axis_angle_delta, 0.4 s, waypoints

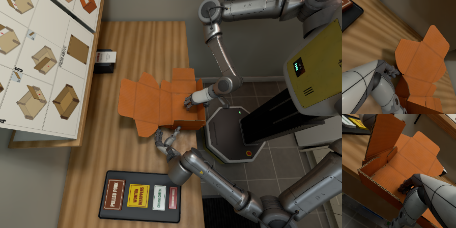R 475 -13 22, -7 1 -100, 100 -3 -7, 83, tips 10 1 135, 24 100 137, 5 100 135, -11 102 131. L 640 114 68, -28 -91 -30, -79 4 61, 104, tips 9 10 133, 25 -111 135, 6 -111 136, -11 -111 132. Base. Camera 654 307 814, -4 -34 -94, -100 5 3

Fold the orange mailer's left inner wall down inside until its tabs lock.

right position: 0.4 -0.2 -1.2; rotation: -0.03 1.00 0.04 8.0; gripper: 7.8; thumb: 0.0 0.6 0.0; index: 0.1 -0.1 -0.1; middle: 0.1 -0.1 0.1; ring: 0.0 -0.6 0.0
left position: -2.2 -1.4 1.5; rotation: -0.76 -0.14 -0.64 14.1; gripper: 10.4; thumb: 0.0 0.0 -0.1; index: 0.0 0.1 0.0; middle: 0.0 0.0 0.0; ring: 0.0 0.0 0.0
